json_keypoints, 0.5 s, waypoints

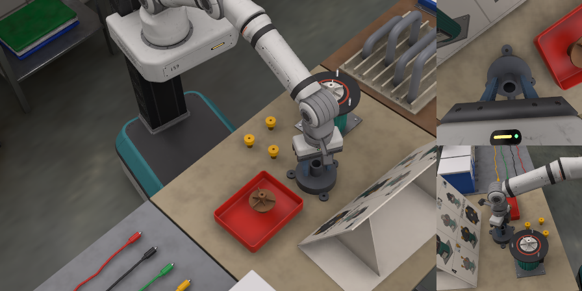R 768 39 44, 0 0 -100, -32 -95 0, 48. Camera 1514 -575 1368, -56 27 -78, 53 84 -9
{"arm": {"points": [768.4, 39.3, 164.4, 779.5, 71.3, 44.4, 757.5, 6.9, 44.5]}}

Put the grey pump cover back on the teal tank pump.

{"arm": {"points": [768.4, 39.3, 164.4, 775.0, 58.0, 44.4, 762.0, 20.1, 44.4]}}
